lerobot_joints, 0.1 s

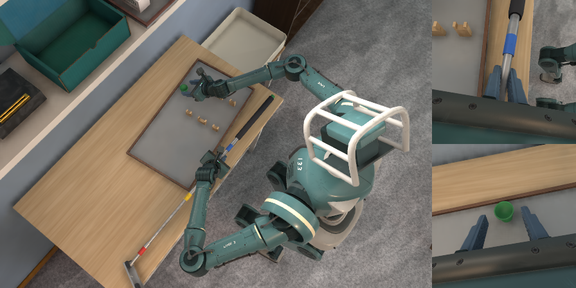R joints 83 16 -105 67 -140 43 72, 701 -65 60, 76 11 -64, 15 -99 0, 57. L joints 60 60 -81 121 -92 42 -43, 386 94 58, 12 -69 -71, -99 0 -17, 13. Torso joints 297. Base. Camera 149 535 1420, 20 -32 -93, -78 -62 5
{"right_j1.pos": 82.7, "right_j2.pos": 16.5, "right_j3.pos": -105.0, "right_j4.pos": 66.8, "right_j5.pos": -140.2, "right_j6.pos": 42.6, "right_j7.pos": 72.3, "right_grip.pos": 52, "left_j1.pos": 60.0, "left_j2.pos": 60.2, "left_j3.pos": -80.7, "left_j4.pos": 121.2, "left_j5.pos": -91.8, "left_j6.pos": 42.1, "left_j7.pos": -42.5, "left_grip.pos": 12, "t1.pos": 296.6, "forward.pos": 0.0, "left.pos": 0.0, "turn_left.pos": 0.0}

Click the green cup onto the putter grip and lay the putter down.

{"right_j1.pos": 81.1, "right_j2.pos": 13.6, "right_j3.pos": -104.9, "right_j4.pos": 60.6, "right_j5.pos": -139.1, "right_j6.pos": 39.8, "right_j7.pos": 70.1, "right_grip.pos": 52, "left_j1.pos": 60.1, "left_j2.pos": 60.2, "left_j3.pos": -80.7, "left_j4.pos": 121.2, "left_j5.pos": -91.5, "left_j6.pos": 42.3, "left_j7.pos": -42.4, "left_grip.pos": 0, "t1.pos": 296.7, "forward.pos": -0.3, "left.pos": 0.2, "turn_left.pos": 0.0}
